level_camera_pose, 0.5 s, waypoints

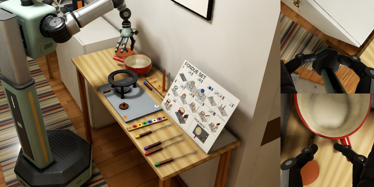R -82 1021 1915, 8 96 -26, -61 -16 -77, 33, tips 0 -30 145, 23 100 131, 0 21 146, -23 103 129. L -650 931 2303, 33 94 2, 84 -28 -46, 40, tips 0 30 129, 23 -102 130, 0 -28 131, -23 -99 132. Base. Camera 1135, 0 59 81, 100 1 0
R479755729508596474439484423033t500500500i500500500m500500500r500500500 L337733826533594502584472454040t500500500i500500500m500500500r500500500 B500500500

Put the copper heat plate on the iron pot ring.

R481761738511594466413492452014t500512497i500500499m500487496r500497502 Lr500495495
